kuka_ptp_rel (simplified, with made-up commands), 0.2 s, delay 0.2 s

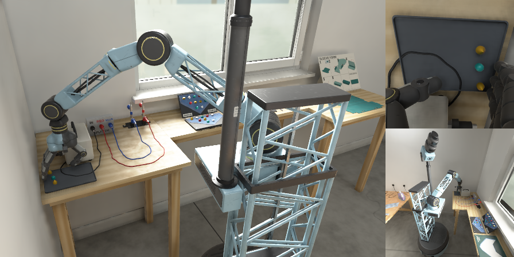R joints -63 50 7 77 -7 53 -26, 370 743 36, 1 0 -100, -14 99 0, 92, tips 0 -25 158, 30 91 178, 0 90 178, -30 91 178. Torso joints 478. Base. Camera -785 579 773, 84 -29 -46, -31 -95 3

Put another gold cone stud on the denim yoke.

PTP_REL {A1 0.08, A2 -0.15, A3 0.00, A4 0.44, A5 -0.03, A6 -0.27, A7 -0.02}
